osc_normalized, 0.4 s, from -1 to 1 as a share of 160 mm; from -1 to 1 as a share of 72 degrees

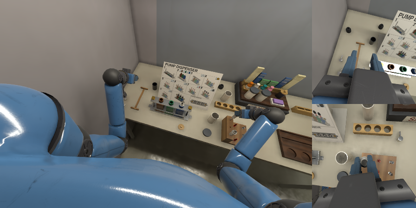R 582 -367 986, 48 13 -87, 26 -97 0, 19. L 544 312 1122, 71 2 -71, 4 -100 0, 38. Base. Head 18 58. Camera 96 20 1653, 50 16 -85, 31 -95 0

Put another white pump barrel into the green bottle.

[-0.009, 0.212, 0.356, 0.000, 0.000, 0.000, 0.73, 0.000, 0.000, 0.000, 0.000, 0.000, 0.000, 0.20, 0.000, 0.000, 0.000, 0.000, 0.000]
